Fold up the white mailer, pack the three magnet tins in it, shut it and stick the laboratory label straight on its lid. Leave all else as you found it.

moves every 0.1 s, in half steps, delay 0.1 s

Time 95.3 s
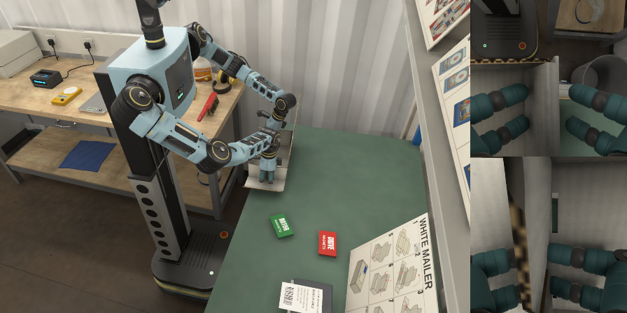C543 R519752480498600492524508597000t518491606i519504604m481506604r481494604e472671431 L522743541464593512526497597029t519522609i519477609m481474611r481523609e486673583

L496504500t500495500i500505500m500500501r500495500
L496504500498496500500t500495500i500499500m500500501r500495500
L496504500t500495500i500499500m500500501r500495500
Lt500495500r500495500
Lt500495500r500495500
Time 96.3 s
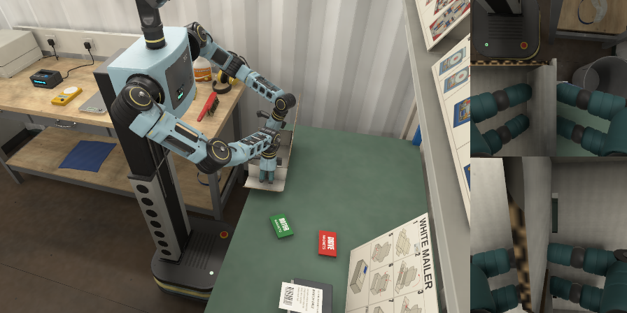C543 R519752480498600492524508597000t518491606i519504604m481506604r481494604e472671431 L521744541464593510524498597017t519511609i519479609m481473612r481511609e486673583

Rm500489492 L498528498504502498500t500494495i500511494m500511494r500492493
L498530496506502498500t500495497i500508496m500508496r500493495
L498526494506504498500t500495499i500506499m500505497r500493497
L498524494506504500500i500505498
Lt500496499
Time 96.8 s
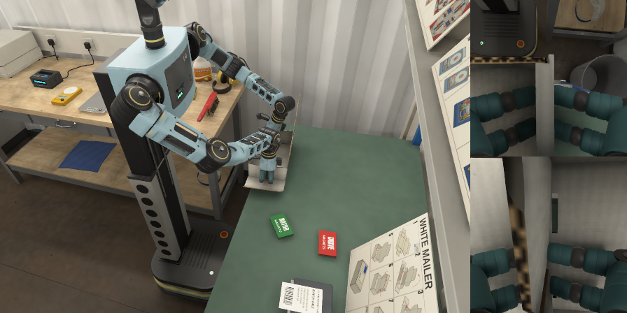C543 R519752480498600492524508597000t518491606i519504604m481506604r481494604e472671431 L522748542466593513525495597004t519507606i519486605m481484606r481507605e486673582

Li500505498r500494497
hold
hold
hold
hold
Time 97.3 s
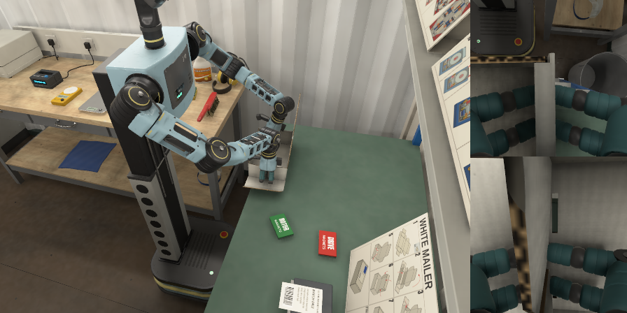C543 R519752480498600492524508597000t518491606i519504604m481506604r481494604e472671431 L522748542467594514525495597004t519506606i519486605m481485606r481507606e486674582

hold
L496520496506502504500t500498499i500503499r500496498
L496522498510504504500t500499500i500501500r500499500
L498520502516506504500t500502500i500498500m500498500r500502500
L498520506520508504500t500501500i500499500m500499500r500501500
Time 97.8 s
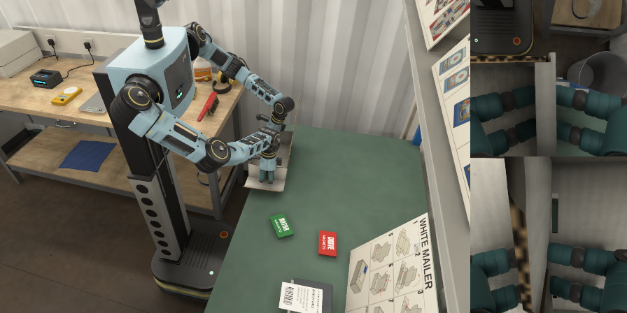C543 R519752480498600492524508597000t518491606i519504604m481506604r481494605e472671431 L522748542469594517526491596007t519507606i519484606m481484606r481508606e486674581

L498518508524510502500t500503500i500498500m500497500r500503500
L496516508528512502500t500506500i500496500m500495500r500506500
L496514506524510504500t500509502i500494502m500493502r500509502
Lt500510502i500492503m500492504r500510502
L494514500506502508500t500509502i500493504m500495503r500509502
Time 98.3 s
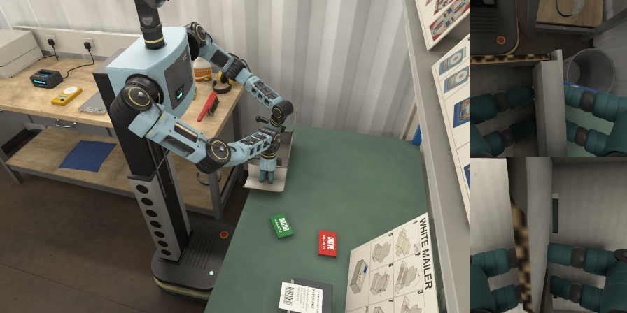C543 R519752479498600492524508597000t518492606i519505604m481506604r481494605e472671431 L523749543473592530531479593024t519518608i519477608m481479606r481517607e487674579

L494510500496496508500t500508501m500495504r500509502
L494510500490494508500t500506501i500499501m500493506
L494508498488492508500m500491507
L496508500490494508500m500490508
Lm500488508
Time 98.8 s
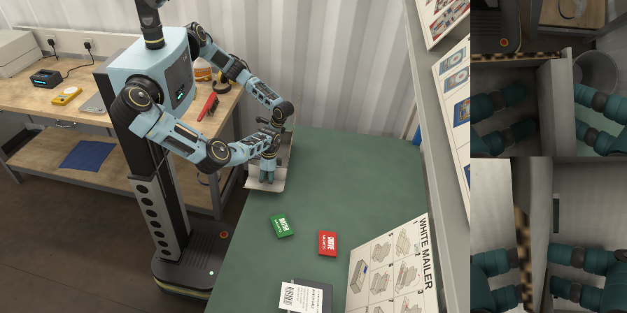C543 R519752479498600492524508597000t518492606i519505604m481506604r481494605e472671431 L522749541470592524529485594034t519525609i519475610m481480607r481524609e487674579

L496510506m500487508
Rr500513488 L496510506m500485508
Lm500484508
Lm500482508
L496510506m500481508
L494500504492496506500m500480508
L494490502488494508500m500479508
L494478500484492508500m500480508
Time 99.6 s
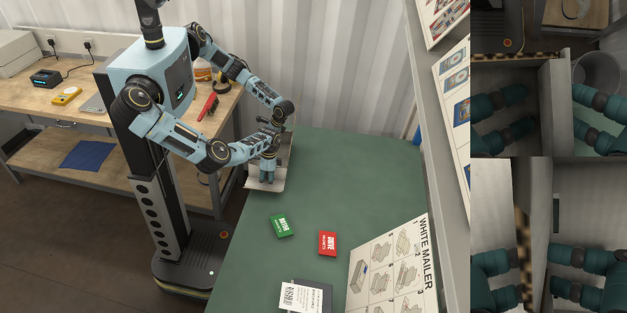C543 R519752479498600492524508597000t518491606i519505604m481506604r481494605e472671431 L522748541469593522529487595034t519525609i519475610m481475610r481524609e487674580

L494472498484492508500m500483505
L496474498488494506500m500487502
L498482498492496504500m500504495
Lm500508493
Lm500508493
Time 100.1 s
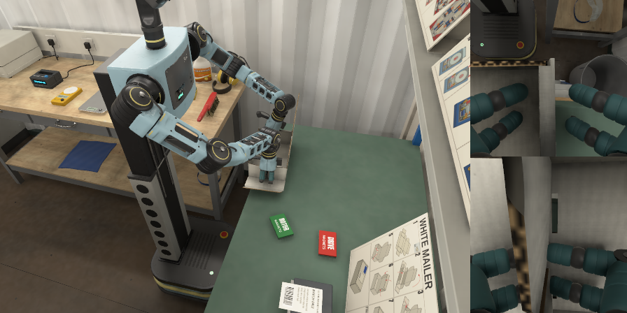C543 R519752480498600492524508597000t518491606i519504603m481506604r481494605e472671431 L521744541465593512525497597034t519525609i519475610m481470614r481524609e486673583

Lm500505496
hold
Rt500505497i500493496m500491494r500510491 Lt500496500i500504500m500504499r500497500
Rt500502499i500498499m500497498r500504497 L500504498500500496500
Rt500499500i500501500m500501500r500499500 L502510496498498492500t500495500i500504499m500503499r500495500
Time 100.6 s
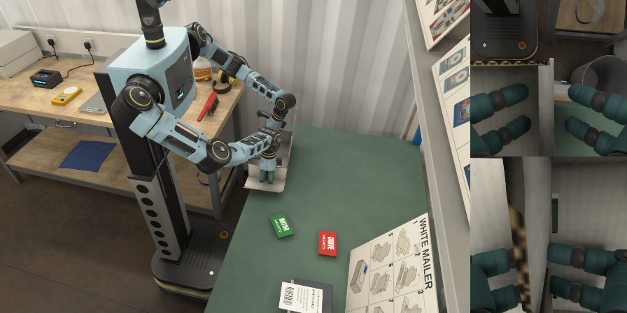C543 R519752480498600492524508597000t518491606i519505604m481506604r481493605e472671431 L522744541465593512525497597029t519522609i519477610m481476610r481523609e486673583

Rt500498500i500502500m500502500r500498500 L504514494496498490500t500495500i500505499m500506499r500495500
R496506498t500499500i500501500m500501500r500499500 L504516492494498490500t500495500i500505500r500495500
R496498500498498500500t500498501i500501500m500501500r500499500 L502516494496500492500t500495500i500505500m500505500r500495500
R498488502496498500500t500497501i500501500m500501500r500499500 L500518494t500495500i500505500m500505500r500495500
R498466502492498502500 L498518496t500495500i500505500m500505500r500495500
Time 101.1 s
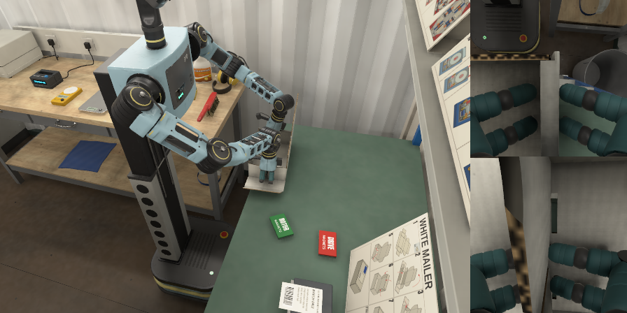C543 R519752480498600491523509597002t518489605i519507604m481509605r481491605e472671431 L523747540470595509524498597015t519515609i519483609m481483609r481516609e484673584

R496442502490498502500t500493501i500507501m500506500r500494500 L496516496i500505500m500505500r500496500
R494420500490498498500t500493502i500509503m500508502r500492502 L496512498t500499499i500502499m500501499r500499499
R492410500492500494500t500493502i500510504m500509503r500491503 Lt500497497i500505496m500505496r500495496
R486404490500500490500t500492502i500512504m500511504r500490503 Lt500494495i500508493m500508493r500491493
R482404478506500488500 Lt500495496
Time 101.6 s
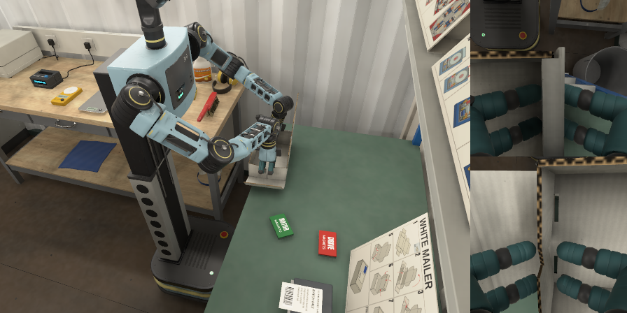C543 R519738480500599486523514596021t518480608i519518607m481518607r481481608e475668427 L523749540471595509524498597006t519511608i519489607m481489606r481512608e484673584

R476408458516498486500t500493504i500510505m500509505r500491504e486484394 Lt500494497i500506496m500506497r500491495
R470418438522498486500t500496502i500505502m500505502r500495502e469484376 Lt500495498i500505498m500504499r500493496
R466440416526498488500t500496503i500505503m500505503r500495503e451484366 Lt500496498i500504498m500503499
R466464398524498492500i500503502r500497502 Li500503499r500495497
R466484386522498496500 Lt500498499i500502499m500501499r500496498
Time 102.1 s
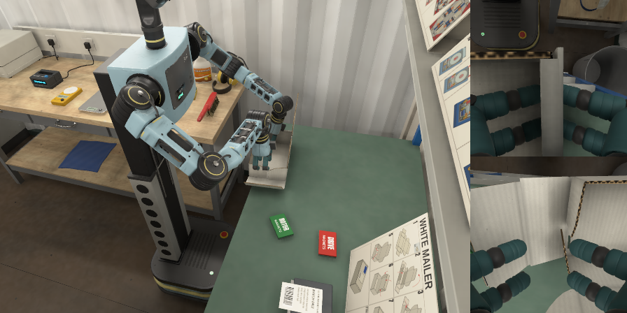C543 R513723468510599500522498598038t518472612i519527611m481527612r481473611e468665403 L523749540471595509524498597004t519510608i519490607m481490606r481511608e484673584

R470494386518498498500 Li500501499r500497498
R478500414512500500500 Lt500499500i500501500m500500501
Lr500498498
Li500501500
Lr500498499
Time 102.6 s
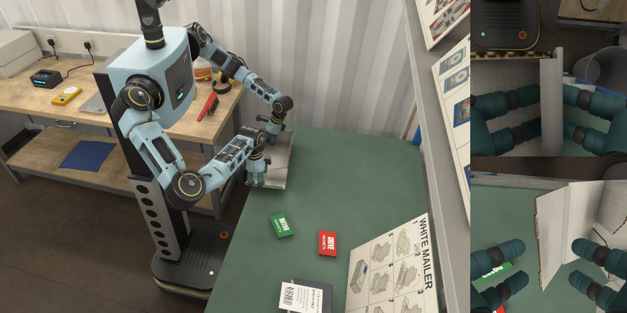C543 R509723454511599508522490597040t518472612i519528612m481528612r481472612e457662389 L523749540471595509524498597006t519511609i519489608m481489607r481512608e484673584

Li500500501m500500499
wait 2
Li500500499
R498498498 Li500501499
hold
Lm500501499
hold
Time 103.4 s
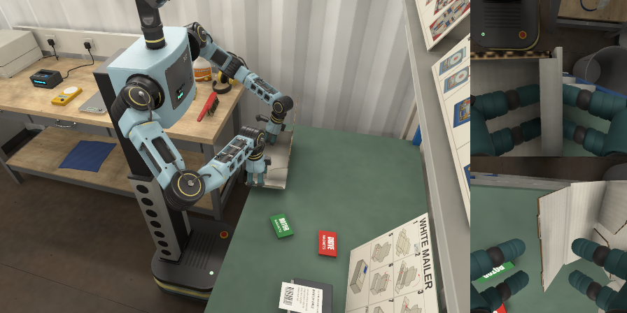C543 R509723453511599508522490597040t518472612i519528612m481528612r481472612e457662389 L523749540471595509524498597006t519511609i519489608m481489606r481512608e484673584

R498500500 Li500502499
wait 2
R502526498506498502500
R508550498512498504500
R512566502518496506500
R514566510524496506500
R514558526530498504500
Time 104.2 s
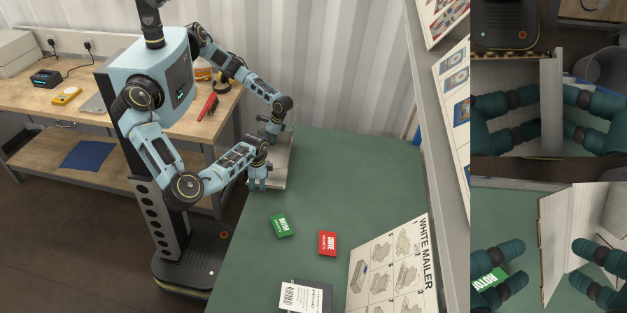C543 R511731454508598516520483596040t518472612i519528612m481528612r481472612e455665390 L523749540471595509524498597006t519511609i519489608m481489606r481512608e484673584

R516548542534498500500
R516540554538500498500
R516532560538500494500
R510514554530500496500
R508490546518500496500
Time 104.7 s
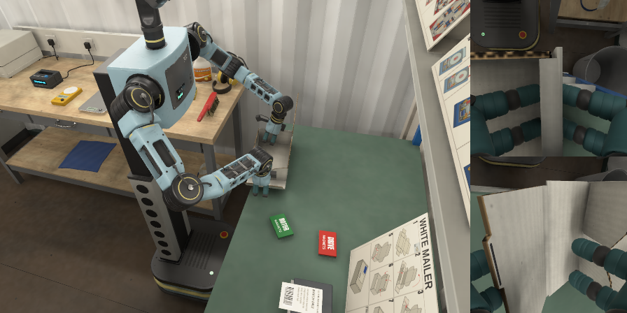C543 R514739464508592538519461590040t518472612i519528612m481528612r481472612e454670394 L523749540471595509524498597006t519511609i519489608m481489606r481512608e484673584

R508472542
R508462546
R510458554
R510458562
R512462574
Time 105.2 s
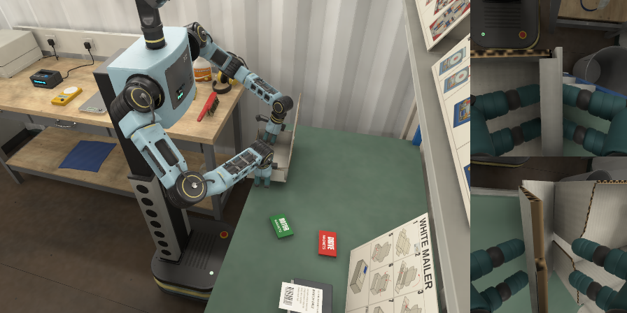C543 R516732473509591542519458589040t518472612i519528612m481528612r481472612e457670398 L523749540471595509524498597006t519511609i519489608m481489606r481512608e484673584

R514470578
R514480580
R512490566
R502498512r500499501e510496506
R490502450
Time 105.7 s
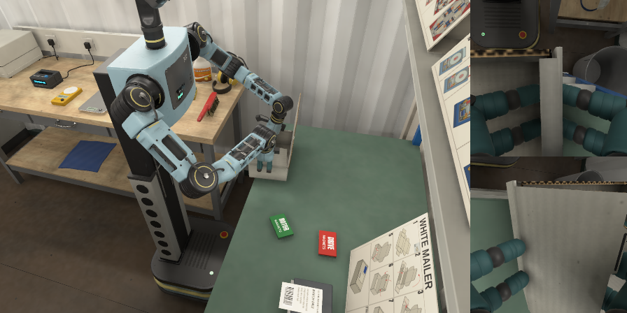C543 R518728485509591541519458589040t518472612i519528612m481528612r481472612e464671406 L523749540471595509524498597006t519511609i519489608m481489606r481512608e484673584

R480508406498500498500
R473506388496500498500
R472480390488500496500
R468448400480500494500
R464422410470502494500
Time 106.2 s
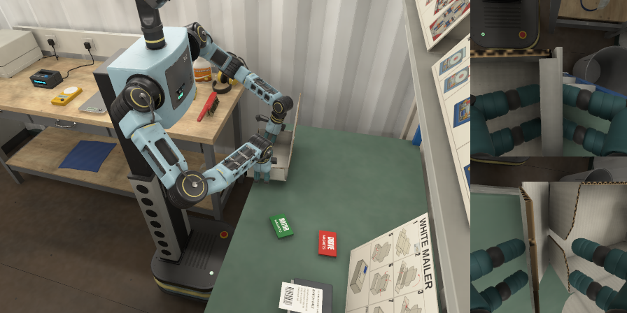C543 R513725465512593535518463591040t518472612i519528612m481528612r481471613e456666392 L523749540471595509524498597006t519511609i519489608m481489606r481512608e484673584

R460414422468502494500
R468434444474502498500
R480462468
hold
hold
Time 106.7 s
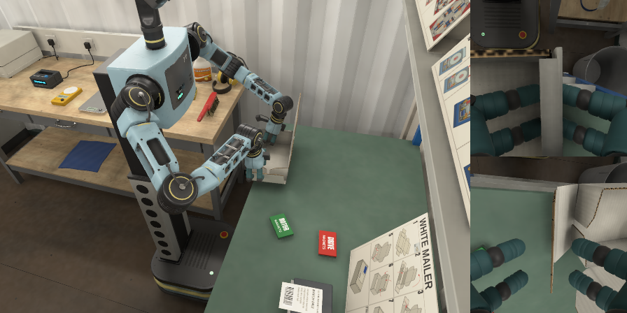C543 R508715456514596523519475595040t518472612i519528612m481528612r481471613e453660385 L523749540471595509524498597006t519511609i519489608m481489606r481512608e484674584

R498498498498500500500
hold
hold
R480514462504498500500t500492506i500507506m500508506r500493505
R466534430510496500500i500509507m500509507r500492506
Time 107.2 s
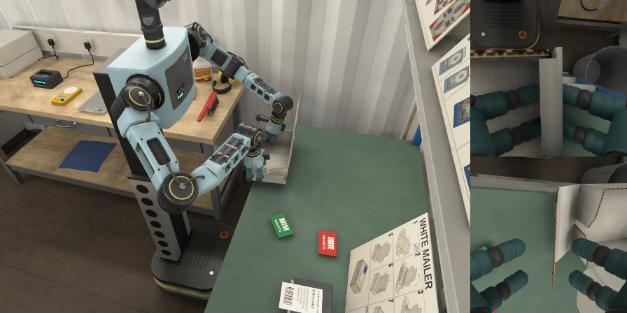C543 R508715455513597522519475595042t519470614i519529613m481529613r481470614e452660384 L523749540471595509524498597006t519511609i519489608m481489606r481512608e484673584

R462566424520496502500t500492506m500509506r500492506
R472594446528498506500i500505503
R488606484528498508500m500502502
R500600518526500508500i500501500m500500501r500501500
R510564556522500504500t500501500i500499500m500499500r500501500
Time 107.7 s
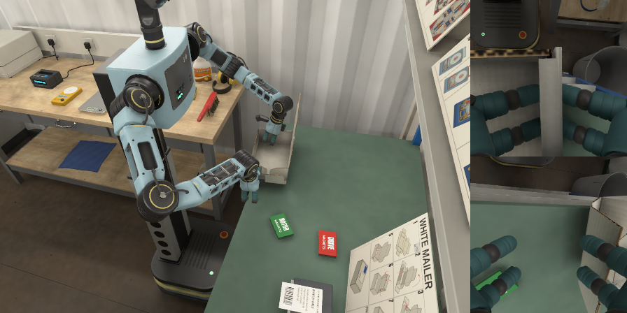C543 R503734448509591539518460590059t519463619i519537619m481537620r481463619e441661380 L523749540471595509524498597006t519511609i519489608m481489606r481512608e484674584

R518524584518500500500m500499500
R524492598516500498500t500504499i500494499m500495499r500505499e540528542
R526478602514500498500t500507499i500489498m500489498r500511498e544524542
R526478602514500496500t500512496i500482494m500481494r500518494e542522544
R526484600514500496500t500514494i500479491m500478491r500521491 Li500502498r500499500
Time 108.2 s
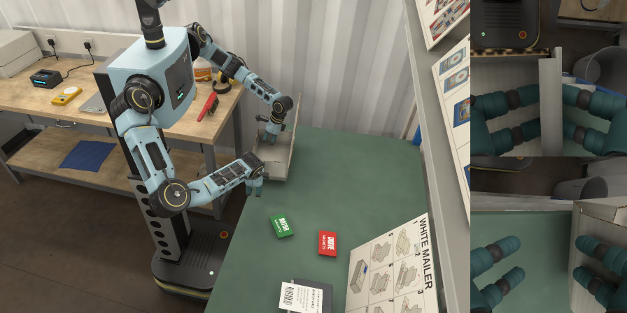C543 R509733467510587549517450585036t519472617i519524616m481524616r481475616e448668388 L523749540471595509524498597006t519511609i519489608m481489606r481512608e484674584

R522490596512500498500i500485492m500485492r500515492
R518494588510500498500t500493500i500511501m500513501r500489501
R512500570m500522504
R508506552506500498500t500502496i500505498m500511499r500496498
R504510540t500500497i500507499m500513499r500496498
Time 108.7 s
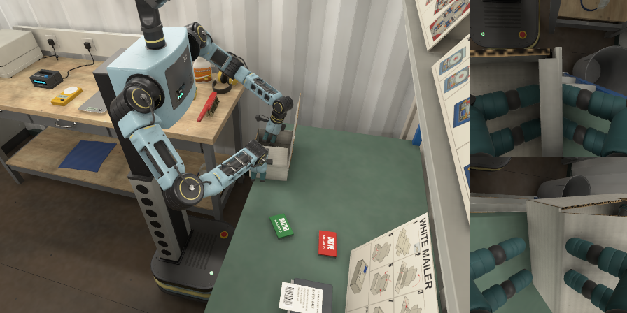C543 R512732481511584554517445582038t519471615i519525613m481528614r481473615e454672397 L523749540472595509524498597006t519511609i519489607m481489606r481512609e484673584

R504514534t500499500i500505501m500505500r500498500
R502518524488500506500t500495502i500509504m500506502r500495502 Lt500499500m500502499r500497499
R502522514472500512500t500499500i500506502m500505501r500498500
R500524508460500518500
R500526502454498520500t500503497i500497497m500502500r500503497
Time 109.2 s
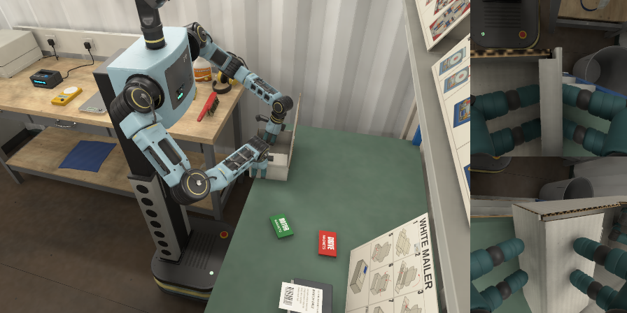C543 R513735485506589546519454587042t519472613i519530614m481529613r481471613e460673403 L523749540472595509524498597006t519511609i519489607m481490606r481512609e484673584

R498528498452498524500t500503499i500494498m500495498r500505498
R498528496454496524500t500502500m500494498r500504499
R496528492456494526500t500503499i500495498m500493497r500505498 Li500501500m500500499r500498500
R496526492460494526500
R496520492470496520500
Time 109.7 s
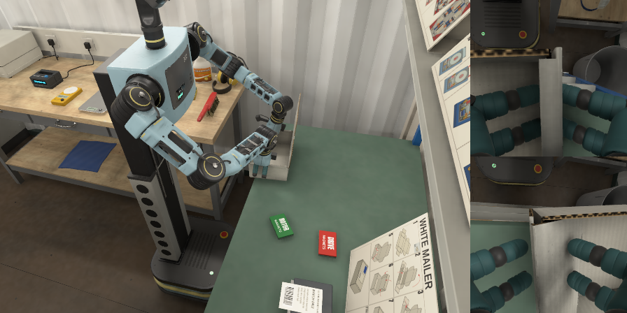C543 R512742484487598515521488597031t519476611i519523611m481524610r481477610e470670417 L523749540472595509524498597006t519511609i519489608m481489606r481512609e484673584

Rt500502497i500497497m500496497r500503497 Lm500501500r500499499
Rt500503497i500497497m500496497
Rt500500499i500501499m500501500r500498499
Rm500502501
Rr500497501
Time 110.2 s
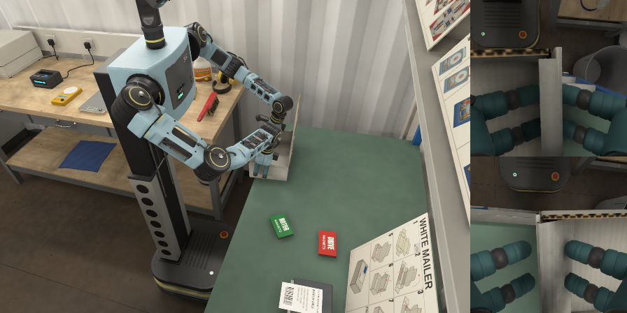C543 R512742483484598510521493598029t519477609i519522608m481523608r481478608e472669422 L523749540472595509524498597006t519511609i519489608m481489606r481512609e484673584

R498502498500500502500t500505500i500496501r500504501
R494504498498500512500t500505500
R490508496496498524500t500505500i500495500
R486510496494496534500t500505500i500501500r500505500
R482512494494496536500t500505500r500505500
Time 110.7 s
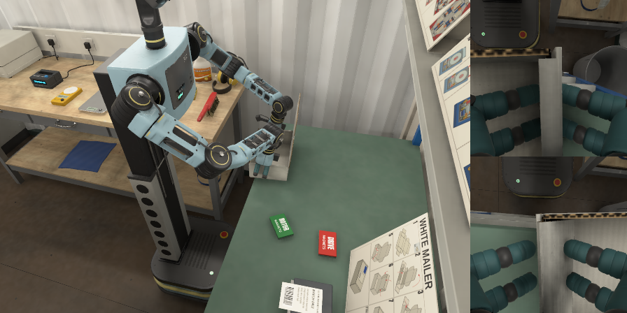C543 R510743483472596508520498598021t519484609i519521609m481525609r481483609e473669426 L523749540472595509524498597006t519511609i519489608m481489606r481512609e484673584

R484510496494498528500t500505500r500505500
Rt500505500r500505500
R494506496498500506500t500499500r500505500
Rt500500499i500499499m500499500r500501499
Rt500503498i500495497m500494498r500503497
